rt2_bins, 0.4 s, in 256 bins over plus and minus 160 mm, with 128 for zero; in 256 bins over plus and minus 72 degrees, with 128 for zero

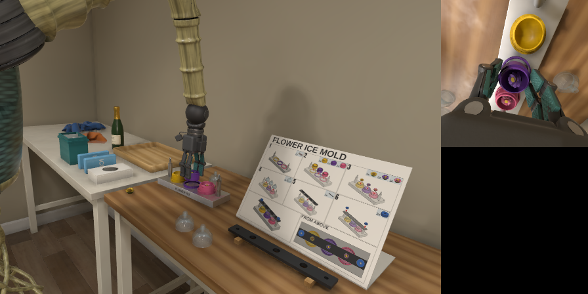R 698 -203 83, -6 2 -100, 97 -22 -6, 56. Base. Camera -172 -769 451, 86 44 -25, 47 -88 6

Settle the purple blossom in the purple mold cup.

0 131 127 127 135 153 130 145 128 128 128
